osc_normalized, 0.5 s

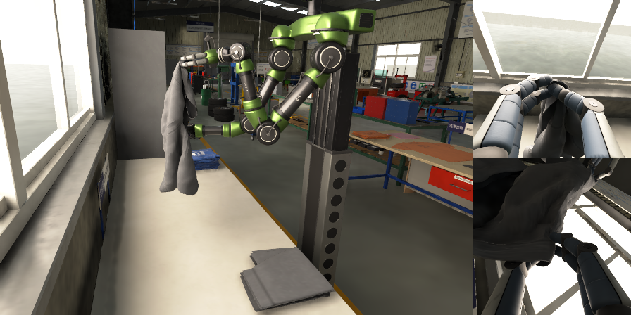R 668 -170 447, 42 72 55, -34 -44 83, 0, tips 0 -5 146, 12 5 148, -12 4 147. L 626 32 752, 98 -3 -20, -3 -100 -1, 0, tips 0 3 140, 12 -8 145, -12 -6 144. Base. Camera 813 1371 746, -29 -91 -28, -96 29 3

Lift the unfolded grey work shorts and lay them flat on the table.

[0.009, -0.082, 0.196, -0.060, 0.094, -0.146, 1.00, 0.000, 0.000, 0.000, 0.000, 0.000, 0.000, 0.000, 0.000, 0.000, 0.025, 0.250, -0.146, 0.024, 0.033, 0.009, 1.00, 0.000, 0.000, 0.000, 0.000, 0.000, 0.000, 0.000, 0.000, 0.000, 0.000, 0.000, 0.000]
